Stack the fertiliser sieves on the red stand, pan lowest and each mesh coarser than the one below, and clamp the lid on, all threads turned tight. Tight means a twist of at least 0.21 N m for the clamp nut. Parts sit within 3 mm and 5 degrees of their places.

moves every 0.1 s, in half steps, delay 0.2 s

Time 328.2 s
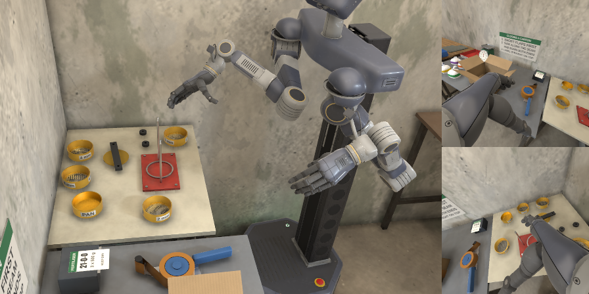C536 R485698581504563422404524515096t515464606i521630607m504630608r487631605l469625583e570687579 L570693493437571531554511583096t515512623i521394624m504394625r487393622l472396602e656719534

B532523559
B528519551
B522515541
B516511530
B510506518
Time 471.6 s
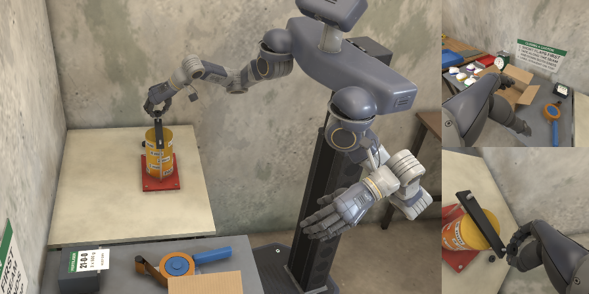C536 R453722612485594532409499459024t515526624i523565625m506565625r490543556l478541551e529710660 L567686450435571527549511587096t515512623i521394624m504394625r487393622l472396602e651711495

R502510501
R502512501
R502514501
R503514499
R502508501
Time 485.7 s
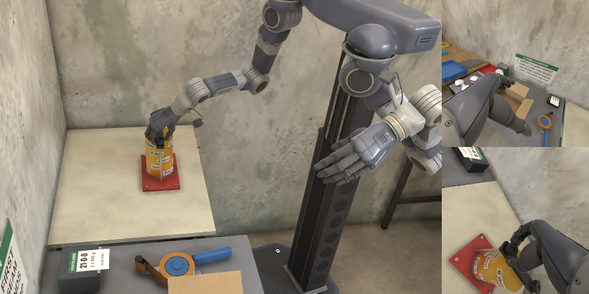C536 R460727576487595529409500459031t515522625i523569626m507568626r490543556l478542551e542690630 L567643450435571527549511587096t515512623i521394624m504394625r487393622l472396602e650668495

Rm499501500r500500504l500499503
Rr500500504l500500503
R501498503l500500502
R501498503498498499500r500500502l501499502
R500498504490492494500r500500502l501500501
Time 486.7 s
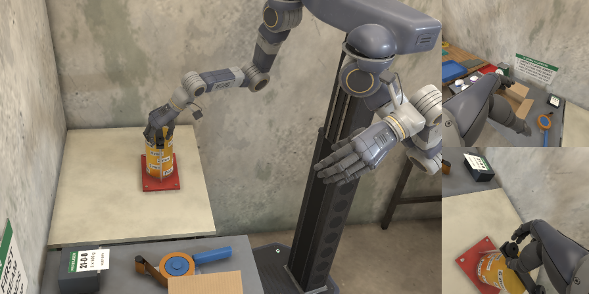C536 R460726577492598517413501451040t515519625i523574625m506574626r490541566l479539559e543689634 L567643450435571527549511587096t515512623i521394624m504394625r487393622l472396602e650668495

R501498503487456491500
R502498501496432495500
R502498501498422499500
R500498500498420499500
R501498498500418500500
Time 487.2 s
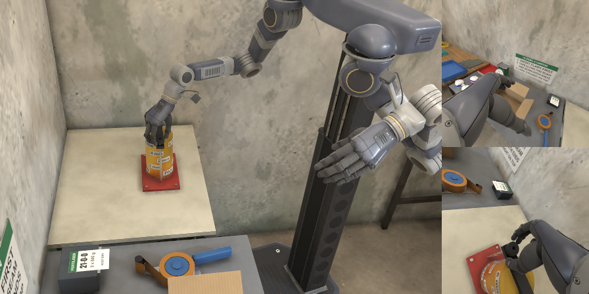C536 R460727577500600501437501422040t515519625i523574625m506574626r490540566l479539560e534680647 L567643450435571527549511587096t515512623i521394624m504394625r487393622l472396602e651668495

R501496498500414500500
R503496499498412499500
R504496498497408501500
R504498498497406501500
R503500499500406500500e421454438
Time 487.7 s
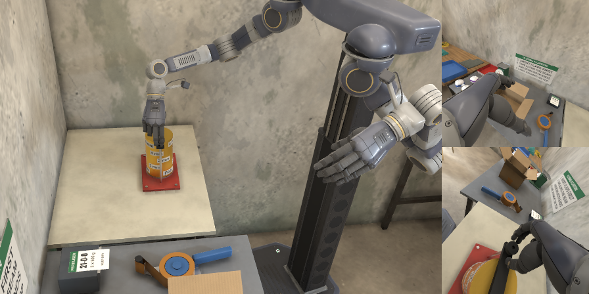C536 R459726577500600501512501401040t515519625i523574625m506574626r490540566l479539560e514668647 L567643450435571527549511587096t515512623i521394624m504394625r487393622l472396602e651668495

R503500499500408500500
R503498499500408500500
R503498499500406500500
R502500501500406500500e462464419
R503502502500408500500
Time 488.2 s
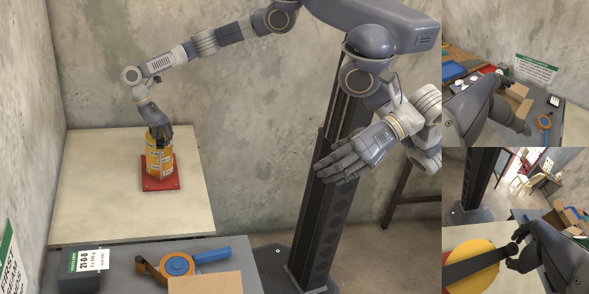C536 R459726576500600500586500448040t515519625i523574625m506574626r490540566l479539560e494657629 L567643450435571527549511587096t515512623i521394624m504394625r487393622l472396602e651668495

R503500502500414500500
R502500501500446500500
hold
hold
hold
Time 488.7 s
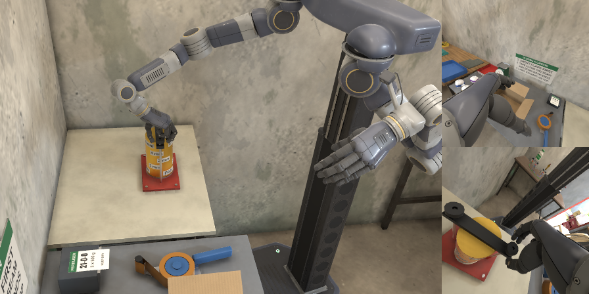C536 R460726576501600500597499523040t515519625i523574625m506574626r490540566l479539560e488651612 L567643450435571527549511587096t515512623i521394624m504394625r487393622l472396602e651668495

hold
R503500502499504502500t500509500i500492500m500491500
R503500502499508502500t500513500i500488500m500487500
R502500501500510500500t500509500i500491500m500492500
R502500501500516500500t501505498i500499499m500499498r500500499l500500499
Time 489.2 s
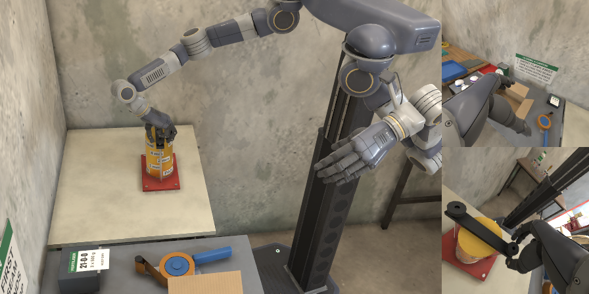C536 R460726576500600500597500522037t515521625i523573626m506572626r490540566l479539560e488651613 L567643450435571527549511587096t515512623i521394624m504394625r487393622l472396602e650668495

R501500503499546502500t502514496i499496498m500496497r500500497l500500497e505506529
R501500503500580500500t503522493i499492497m500491496l501500497
R502500501500596500500t502517495i499493498m500492497r500500497
R503500502500598500500t502513496i499494498m500494497r500500497l501501497e540530582
R503498502500598500500t501513496m499493497
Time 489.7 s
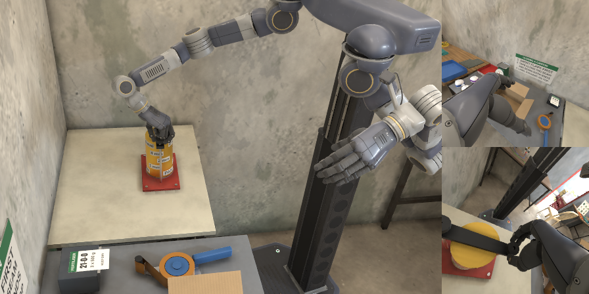C536 R459727576500600500599500485024t515528624i524567625m506567625r490540564l479539557e490653620 L567643450435571527549511587096t515512623i521394624m504394625r487393622l472396602e651668495

R503500502500598500500m499494498r500500497
R502500501499598502500t502515496m500493498r500500497l500500498e574542574
R502498501500598500500t503514496l500500498
R502498501500596500500t502513497i499495499m500494498r500501498l500500498
R501500503500596500500l500501498e583540537
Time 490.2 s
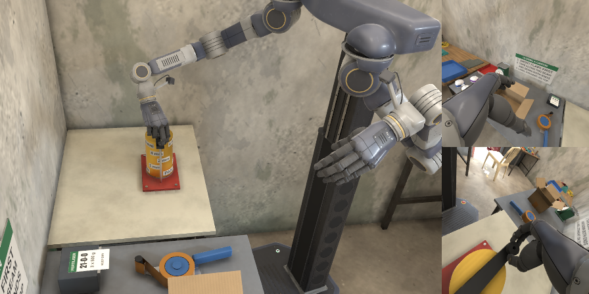C536 R459727577500600501545501411024t514528624i524567625m506567625r491540559l479540554e505664642 L567642450435571527549511587096t515512623i521394624m504394625r487393622l472396602e650668495

R502500501500592500500r499501499
R502500501500586500500
R502500501500584500500t502515495i499493498m500493497r499501499l500501499
R502500501500582500500t502514496
R502500501500584500500t502516495i499492498m500492497r500501499
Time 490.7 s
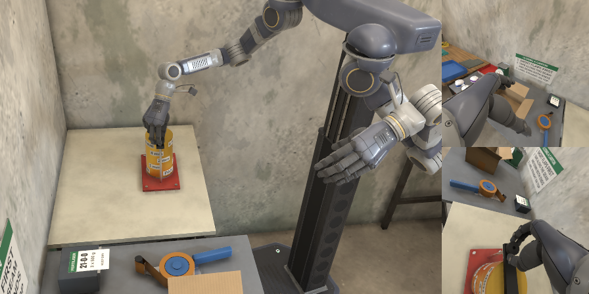C536 R460727577500600501459501409024t515528624i524567625m506567625r490541557l478541551e527675650 L567643450435571527549511587096t515512623i521394624m504394625r487393622l472396602e650668495

R500498500500588500500t502518494m499491497r500502499
R500498500502590501500t502519494i498491498
R501498503503592499500t503520494i498492498e529538414
R501498503503588499500m500492497
R501500503503584499500t503522493i499490497m500490496e467504467
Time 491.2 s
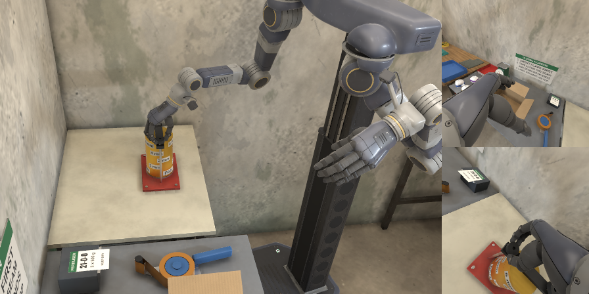C536 R460727577500600499405500468024t515527624i524566625m506566624r490543556l478542550e545689633 L567642450435571527549511587096t515512623i521394624m504394625r487393622l472396602e650668495

R502500504501584498500
R501500506502588501500
R501500503502592501500t502518495i499492498m500491498e409478468
R501498503501590498500t502521494i498491498m500491497
R501498503501556498500t502522493i498490497
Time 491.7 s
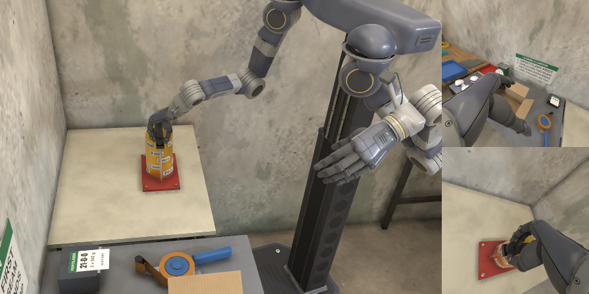C536 R460727577500600499413500549023t515528624i524566625m506566624r490543556l478542550e536691622 L567643450435571527549511587096t515512623i521394624m504394625r487393622l472396602e651668495

R501498503501520498500m500490496
R502498504500504500500t502515496i499494498m500493498
hold
hold
R501498503500494500500t501512497i499495499m500495498
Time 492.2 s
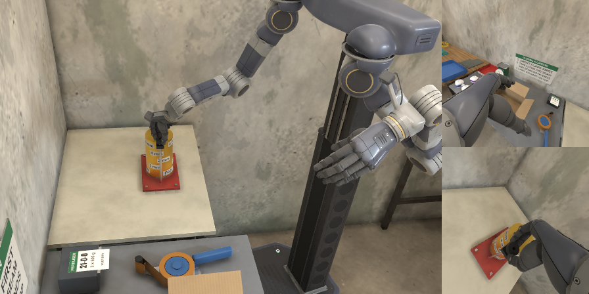C536 R460727577500600500442500581024t514527624i524566625m506566625r490543556l478542550e524687616 L567643450435571527549511587096t515512623i521394624m504394625r487393622l472396602e651668495

R501498503500488500500t500504499i500498499m500498499
R502498504500484500500t500499500i500501500m500501500
R501496503500476500500t499498500i500502500m500502500
R501496503500448500500t499498500i500503500m500504500e538510529
R502498504500422500500t499497500i500504500m500505500
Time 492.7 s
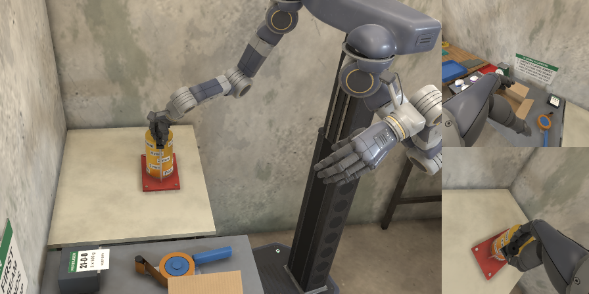C536 R460727577500600500435500576026t516526624i524567625m506566625r490543556l478542550e526688617 L567643450435571527549511587096t515512623i521394624m504394625r487393622l472396602e651668495

R502498504498414499500t500494500i500505500m500506500r500498504l500498504
R502498501498416499500t500495500r500499503l500499503e574514519
R500500500499420502500t500497500i500503500r500498507l501498506
R499500502501420503500r500499504l501499503e532498528
R499500502502416501500r500500504l500500502
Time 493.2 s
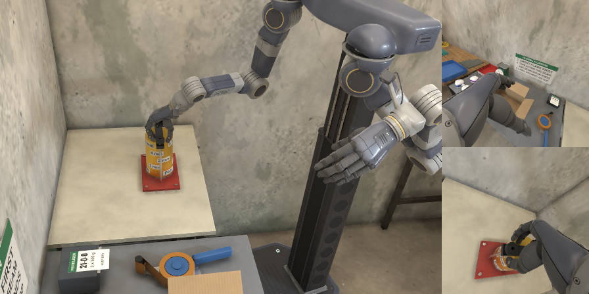C536 R460726577501600500402501519039t515520624i524573625m506573625r490542559l478540553e542692624 L567642450435571527549511587096t515512623i521394624m504394625r487393622l472396602e650668495

R500500504500414500500r500500502l500500502
R500500504498412499500r500500502l501499502
R502500504498412499500r500500502l501499503
R501500503500414500500r500500502
R501500503501416498500r500499501
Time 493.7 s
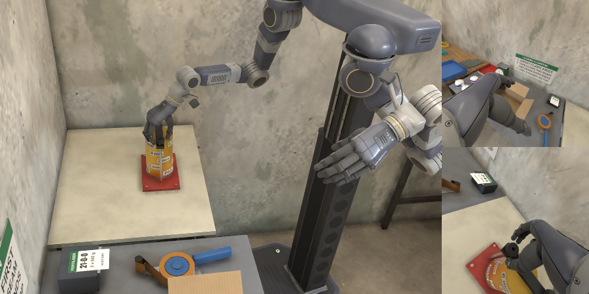C536 R459726577500600500419500442041t515519624i524574625m506574625r490541564l478539558e541686640 L567643450435571527549511587096t515512623i521394624m504394625r487393622l472396602e651668495

R500498500501414498500
R500498500500412500500
R500498500497408501500
R501496498498404499500
R501496498498402499500e411452450
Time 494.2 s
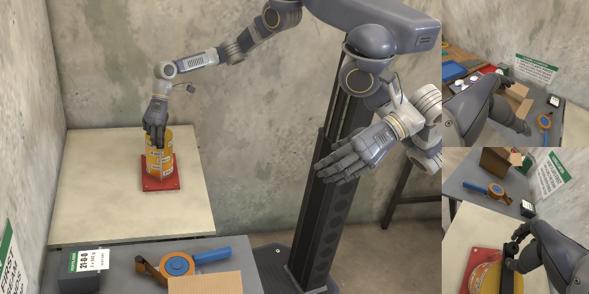C536 R459727577500600501488501401041t515519624i524574625m506574625r490540566l479539560e520671649 L567643450435571527549511587096t515512623i521394624m504394625r487393622l472396602e651668495

R501498498500402500500
R503498499499404502500
R503498499499404502500e438458422
R503500499500404500500
R504500500500404500500
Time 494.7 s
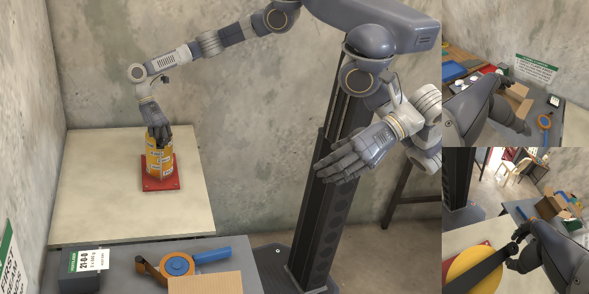C536 R459726577500600500572500431041t515519624i524574625m506574625r490540566l479539560e498660635 L567643450435571527549511587096t515512623i521394624m504394625r487393622l472396602e651668495

R503502502500402500500
R502500501500410500500e479474437
R502500501500446500500
R503500502500482500500
hold
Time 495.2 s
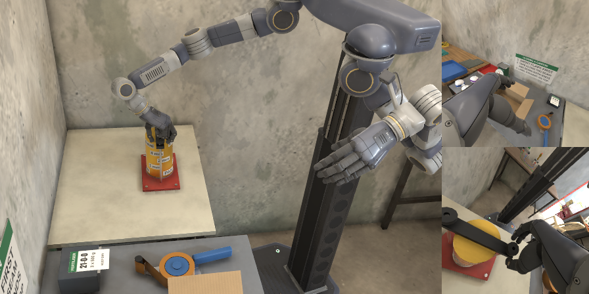C536 R460727576500600500599500515041t515519624i524574625m506574625r490540566l479539560e488651614 L567643450435571527549511587096t515512623i521394624m504394625r487393622l472396602e650668495

hold
hold
hold
R502500501500504500500t500509500i500493500m500492500
R502500501500508500500t500512500i500489500m500488500
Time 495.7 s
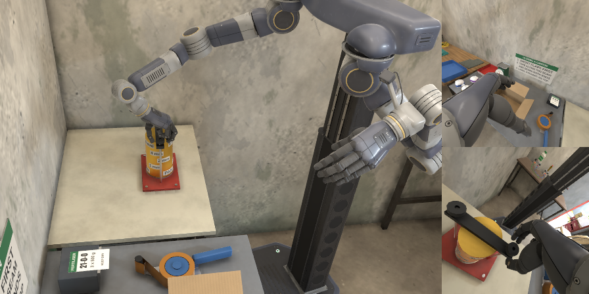C536 R460727577500600500597500523041t515519624i524574625m506574625r490540566l479539560e488651613 L567642450435571527549511587096t515512623i521394624m504394625r487393622l472396602e650668495

R501500503500508500500t500512500i500489500m500489500
R501500503500514500500t501502499i500501500m500499499
R501500503501548503500t502510497i499498499m500498498r500500498l500501498
R501500503499582502500t503518494i498494498m500493496r500500497l501500497
R502500504500596500500t503521493i498491497m499491496r500500497l501500497e526524574
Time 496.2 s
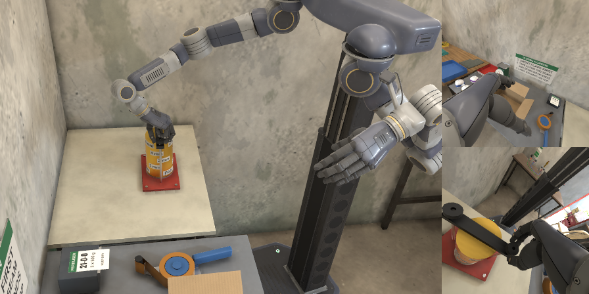C536 R460727576500600500599500516025t514526625i524567626m506566626r490540566l479539560e488651613 L567643450435571527549511587096t515512623i521394624m504394625r487393622l472396602e650668495

R502498504500598500500t503521493i499489497m499490496r500500497l501500497
R502498504500598500500r500500497
R503498502498600499500i499489497m500490497r500500497l500500498e563540583
R503498502499600502500t504520494r500500497l500500498
R503498502499598502500
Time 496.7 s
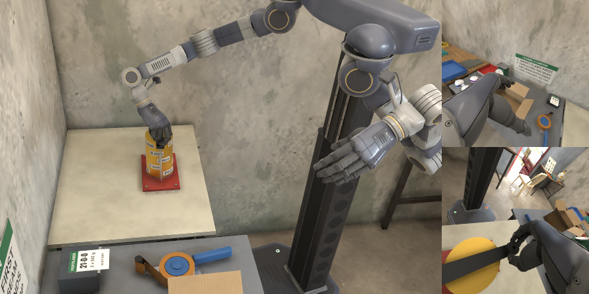C536 R459727577500600501576501435022t514529624i524567625m506565624r490540561l479539555e497659633 L567642450435571527549511587096t515512623i521394624m504394625r487393622l472396602e650668495

R503498502500598500500r500501497l500501498e586542551
R503498502500596500500
R503500502500590500500
R504498500499586502500r500501499l500501499e571536512
R504498500499582502500
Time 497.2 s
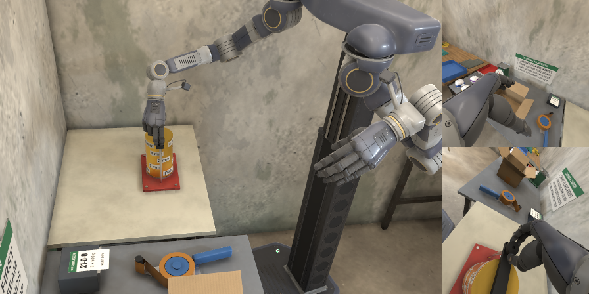C536 R459727577500600501492501400022t514529624i524567625m506565625r490541557l479540552e519670649 L567642450435571527549511587096t515512623i521394624m504394625r487393622l472396602e651668495

R503498499500580500500
R503498499500582500500r499501499l500501499
R503498499501586503500
R501498498502590501500
R501498498500592500500
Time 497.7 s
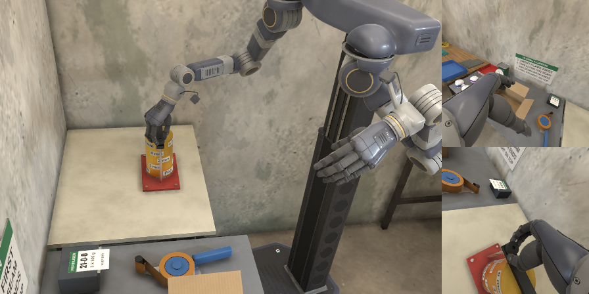C536 R459727577501600500423501436022t514528624i524567625m506564625r490542556l478541551e537682645 L567642450435571527549511587096t515512623i521394624m504394625r487393622l472396602e651668495

R503498499502590501500
R503498499502588501500e472506458
R502500501500588500500
R500500500500590500500
R500498500502594501500
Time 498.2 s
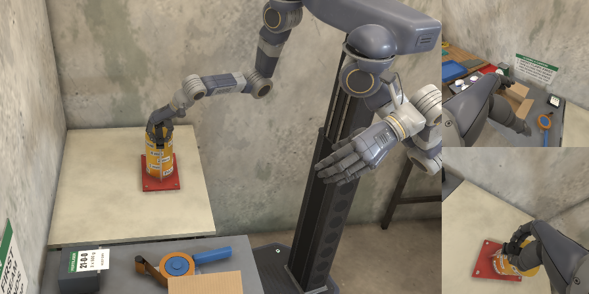C536 R460727577501600500401501516022t514528624i524566625m506564625r490542556l478542551e543692625 L567643450435571527549511587096t515512623i521394624m504394625r487393622l472396602e651668495

R500498500502590501500e414474459
R500498500502556501500
R499496502503520499500t504522493m500492497r500501500
R499496502
R499498502500500500500
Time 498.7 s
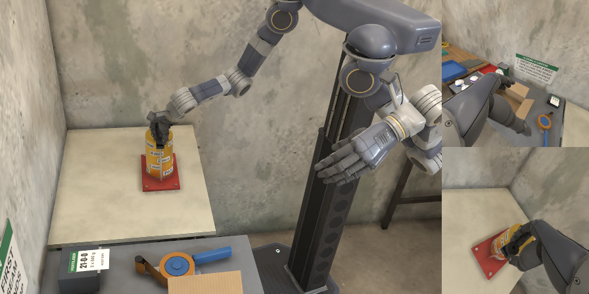C536 R460727577500600500440500580022t514528624i524566625m506564625r490542556l478542551e525687617 L567643450435571527549511587096t515512623i521394624m504394625r487393622l472396602e650668495

Rt504516495i499492498m500494498
R499496502500494500500t501506499i500497499m500498499
R499496502500486500500t500499500i500501500m500501500
R499496502500482500500t500498500i500502500m500502500
R499496502500476500500t500497500i500503500m500503500
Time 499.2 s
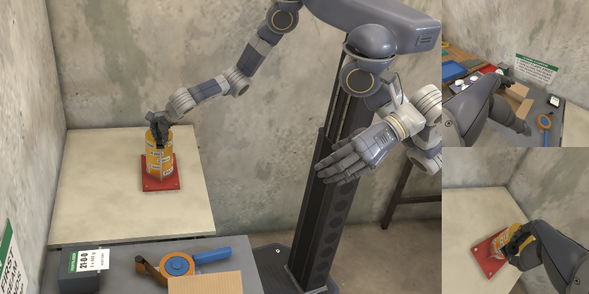C536 R460727577500600500440500580023t514527624i524566625m506564625r490543556l478542551e524687616 L567643450435571527549511587096t515512623i521394624m504394625r487393622l472396602e650668495

R501498503500450500500t500497500i500505500m500504500
R502498504500420500500t501494500i500506500m500507500r500498503l500498504
R503498502500412500500i500504500m500506500r500497504l500499503e582518531
R502498501499414502500t501497500r500500505l501498505
R501498503499416502500m500502500r500500503e556506519
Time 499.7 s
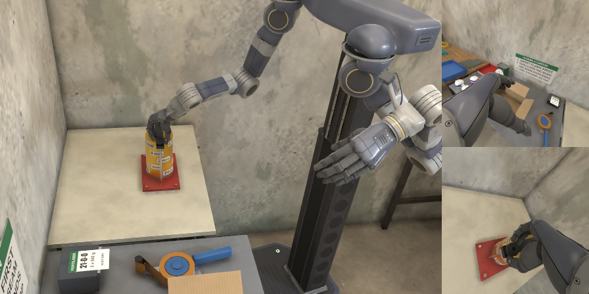C536 R459727577501600500413501549034t514522624i524572625m506570625r490542557l478541551e535690622 L567643450435571527549511587096t515512623i521394624m504394625r487393622l472396602e650668495

R499498502500418500500r500500502l501500502
R499500502500414500500r500500502l500500502
R499500502500410500500r500500502e466464583
R500500504500412500500r500500502l500500502
R501502506500414500500r500500502
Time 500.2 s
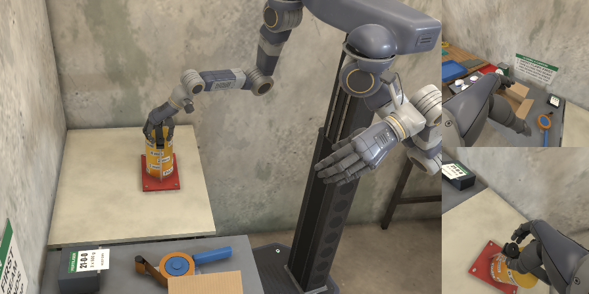C536 R460726576500600500405500469040t515519624i524574625m506574625r490541562l478540556e546690631 L567643450435571527549511587096t515512623i521394624m504394625r487393622l472396602e651668495

R501502503498418499500r500500502l501500502
R499498502499420497500
R499498502500418500500r500499501
R500498500500416500500
R501496498498410499500
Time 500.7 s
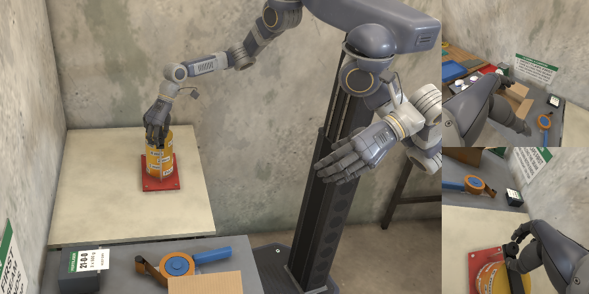C536 R459727577501600501457501410040t515519624i524574625m506574625r490541565l479539559e528675650 L567642450435571527549511587096t515512623i521394624m504394625r487393622l472396602e650668495

R501496498498406499500
R501498498499404502500
R503498499499402502500e418456438
R503498499500402500500
R503498499500402500500
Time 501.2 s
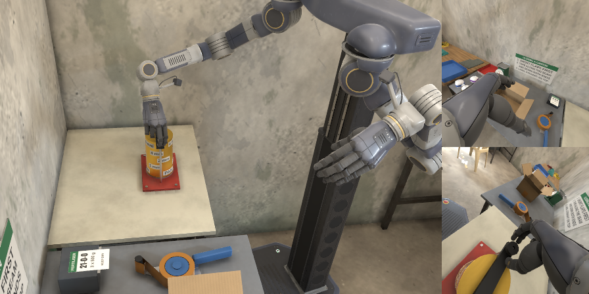C536 R459727577500600501541501409040t515519624i524574625m506574625r490540566l479539560e506664642 L567643450435571527549511587096t515512623i521394624m504394625r487393622l472396602e650668495

R503500499500402500500e447460416
R504500500500404500500
R503500502500404500500
R503502502500410500500
R502500501500444500500
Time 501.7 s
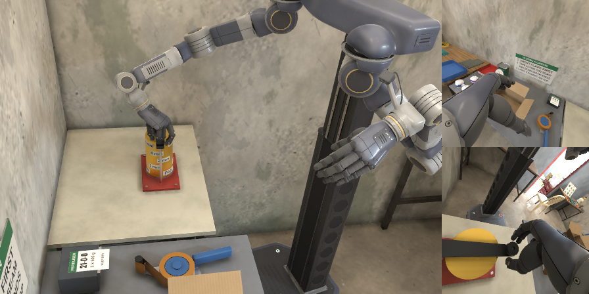C536 R459727576500600500598500480040t515519624i524574625m506574625r490540566l479539560e490654621 L567643450435571527549511587096t515512623i521394624m504394625r487393622l472396602e651668495

hold
hold
hold
hold
hold
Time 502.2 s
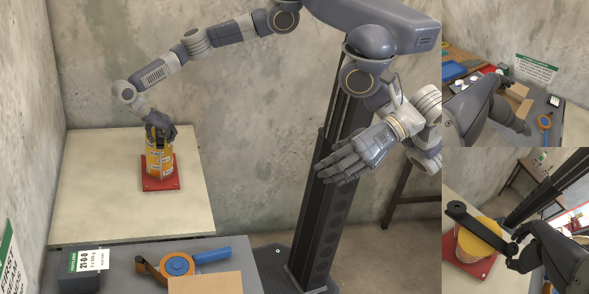C536 R460727576500600500597500523040t515519624i524574625m506574625r490540566l479539560e488651613 L567643450435571527549511587096t515512623i521394624m504394625r487393622l472396602e651668495

R502500501
hold
R503500502
hold
hold
R502500501500502500500t500509500i500493500m500492500
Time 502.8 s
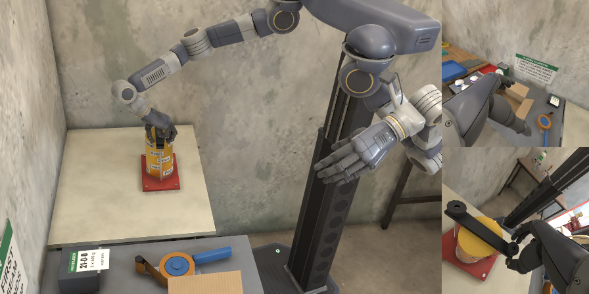C536 R460727576500600500597500523040t515519624i524574625m506574625r490540566l479539560e488651613 L567643450435571527549511587096t515512623i521394624m504394625r487393622l472396602e651668495

R502500501500506500500t500512500i500489500m500488500e498494499
R502500501500510500500t500511500i500490500m500489500
R501498503500516500500t500502499i499501500m500500499
R501500503499546502500t502510497i499498499m500498498r500500498l500500498
R501500503499580502500t503519494i498493498m500494497r500500497
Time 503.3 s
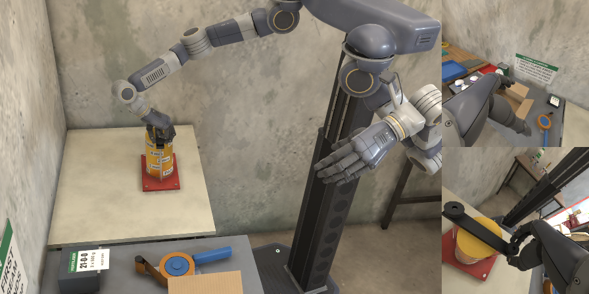C536 R460727576500600500598500519025t514526625i524567625m506566626r490540566l479539560e488651613 L567643450435571527549511587096t515512623i521394624m504394625r487393622l472396602e650668495

R501500506500596500500t503520493i499491497m500492497r500500497l501500497e526524574
R504498505500600500500t504521494i499488497m500491497r500500497
R504498505500598500500t504520494r500500497l501501498
R502498504498598499500t505520494m499491497r500500497l500500498e563540580
R502498504500600500500r500500497l500500498
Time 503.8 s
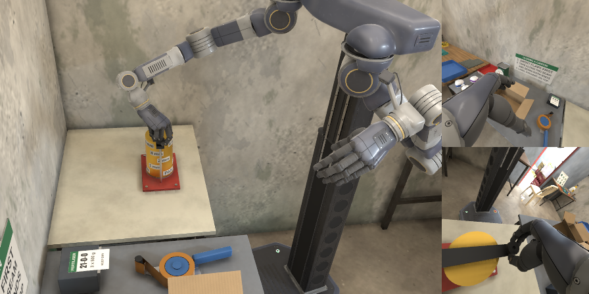C536 R459727576499600501587501450022t513529623i524567625m506565624r490540562l479539557e494657629 L567643450435571527549511587096t515512623i521394624m504394625r487393622l472396602e650668495

R505498503500600500500l500500498
R505500503499598502500t506520494r500501497l500501498e587542553
R503500502499596502500
R503500502500592500500l500501498
R504500500500588500500
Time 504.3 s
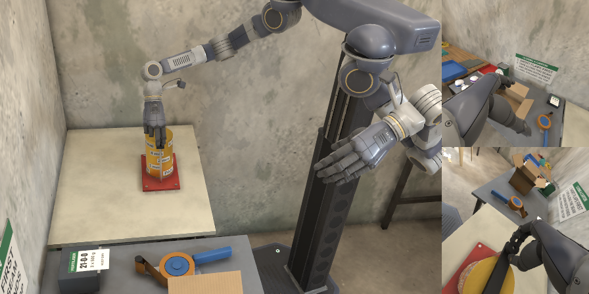C536 R459727577500600501510501401022t513529624i524567625m506565624r490540558l479540553e514668647 L567642450435571527549511587096t515512623i521394624m504394625r487393622l472396602e651668495

R504500500500584500500r500501499
R506500499500582500500
R504498498502584501500
R504498498502588501500i497488496r499502499l500501499
R503498499501592503500
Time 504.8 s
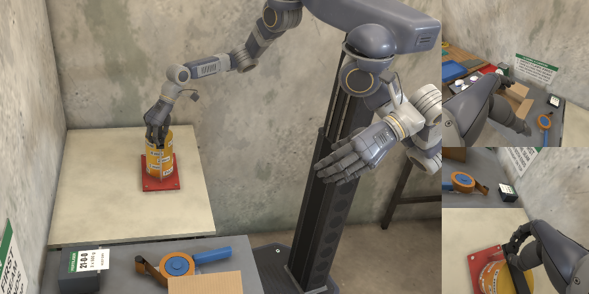C536 R459728577501600500433501426021t514529624i525567625m505564624r490541556l478541551e534680647 L567643450435571527549511587096t515512623i521394624m504394625r487393622l472396602e650668495

R501498498502592501500
R501498498502588501500e502520437
R503498499502584501500
R502500501500584500500
R500500500500586500500e420484480
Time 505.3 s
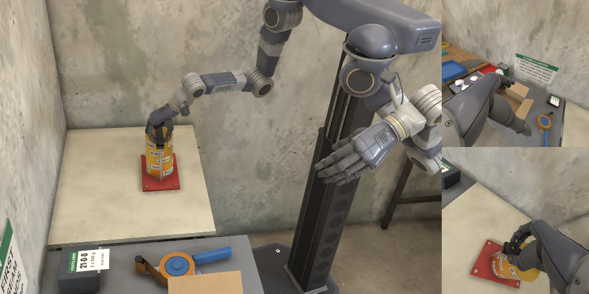C536 R460727577501600500400501502022t514529624i523567625m505564624r490543556l478542551e546692626 L567643450435571527549511587096t515512623i521394624m504394625r487393622l472396602e651668495

R500498500502592501500
R500498500502590501500
R500496500502558501500
hold
hold
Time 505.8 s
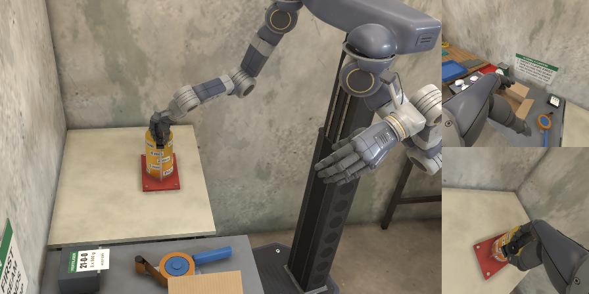C536 R460728577500600499434501575022t514528624i523566625m505563624r490543556l478542551e527688618 L567643450435571527549511587096t515512623i521394624m504394625r487393622l472396602e650668495

hold
R499496502502494501500t502511497i499494499m500497499
R499496502502488501500t499500500i500499500m500500501
R499496502500486500500t500499500i500501500m500502500
R499496502500478500500t500498500i500502500m500503500
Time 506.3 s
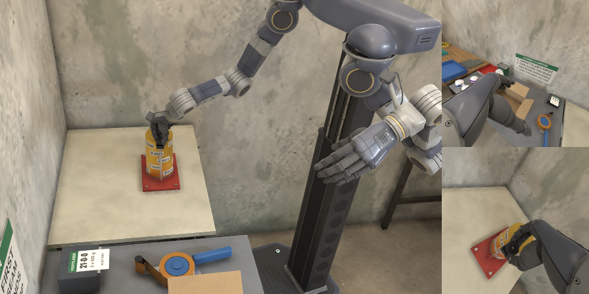C536 R460727577500600500439500580022t515528624i523567625m505564624r490543556l478542551e525688616 L567643450435571527549511587096t515512623i521394624m504394625r487393622l472396602e650668495

R501498503500446500500t500497500i500504500m500504500e542512531
R502498504498416499500t500493500i500507500m500507500r500499502l500499501
R502498504498410499500t500493500i500505500m501507500r501496503l501497503e585518531
R502498501499414502500t501495500i500502500r500499505l500499504
R500498500499418502500t501499500r500499504l501498504e556506517
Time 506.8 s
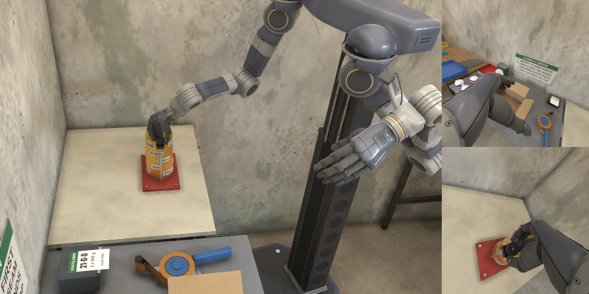C536 R460727577501600500412501548032t514523624i523572625m505569625r490543556l478542551e535690622 L567643450435571527549511587096t515512623i521394624m504394625r487393622l472396602e650668495

R499498502499418502500r500501505l501499506e525496535
R498500503500414500500r500499505
R498500503500408500500
R500500504500406500500r500500502
R501502506500408500500i501501500r500500501
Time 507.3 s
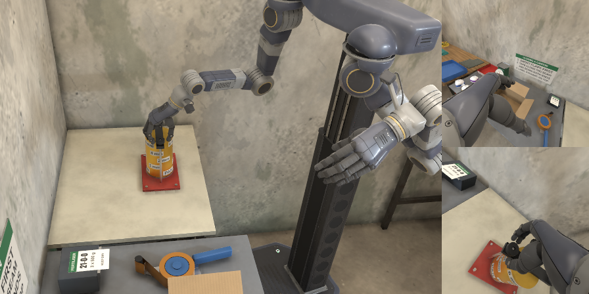C536 R460727577501600500405501468040t515519624i523574625m506574625r490541564l479539558e545690632 L567643450435571527549511587096t515512623i521394624m504394625r487393622l472396602e651668495

R502500504498410499500
R502498501498410499500
R498498499500406500500
R498498499500402500500
R501496498498400499500
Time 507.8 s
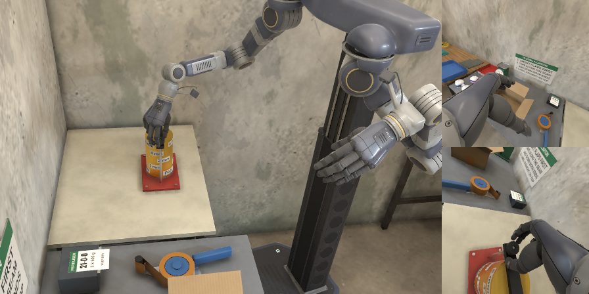C536 R460727577500600501464501407040t515519624i524575625m506574625r490540566l479539559e527675650 L567642450435571527549511587096t515512623i521394624m504394625r487393622l472396602e651668495

R501498498498398499500e408452451
R501500498500398500500
R501498498499404502500
R503498499497442501500
R502498501500482500500
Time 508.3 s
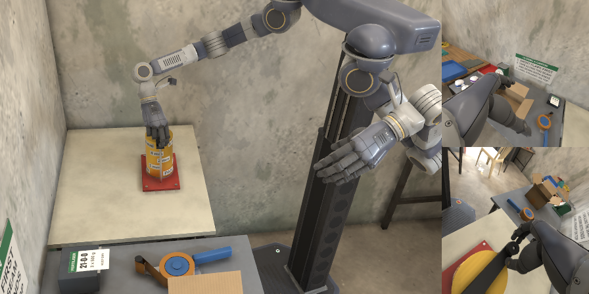C536 R459727577500600501556501417040t515519624i524575625m506574625r490540566l479539559e502662639 L567643450435571527549511587096t515512623i521394624m504394625r487393622l472396602e651668495

hold
hold
R502500504500500500500
R502500501
R501500498500502500500t500509500i500492500m500492500
